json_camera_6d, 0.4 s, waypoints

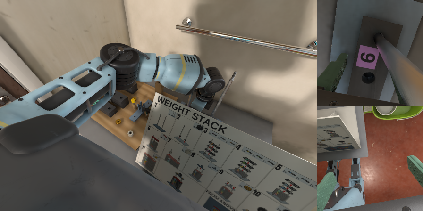R 340 138 72, -1 67 74, 89 34 -30, 110. L 179 36 592, -4 60 80, 60 -63 50, 68. Base. Head 27 48. Camera 514, 0 -67 -74
{"right": {"position": [0.340, 0.138, 0.072], "rotation": [0.454, -0.659, 0.600, 0.891, 0.340, -0.300], "gripper": 0.110}, "left": {"position": [0.179, 0.036, 0.592], "rotation": [-0.802, -0.496, 0.333, 0.596, -0.626, 0.503], "gripper": 0.068}, "base": [0.000, 0.000, 0.000], "head": [0.471, 0.838]}

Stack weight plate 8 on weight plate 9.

{"right": {"position": [0.340, 0.138, 0.072], "rotation": [0.454, -0.659, 0.600, 0.891, 0.340, -0.300], "gripper": 0.110}, "left": {"position": [0.180, -0.056, 0.489], "rotation": [-0.802, -0.496, 0.334, 0.597, -0.625, 0.503], "gripper": 0.068}, "base": [0.000, 0.000, -0.001], "head": [0.470, 0.837]}
